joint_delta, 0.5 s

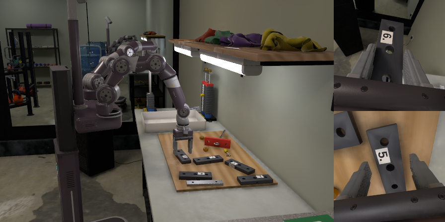R joints 26 30 43 85 0 23 -107, 400 -356 55, 0 0 -100, -99 16 0, 70. L joints 26 50 4 36 129 -56 64, 603 609 453, 23 83 -51, 96 -28 -1, 50. Torso joints 790. Base. Camera -273 -1617 662, 40 88 -26, 91 -42 0

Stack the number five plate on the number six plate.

R504549503467504487487500 L499455588571429564617490 B500500500
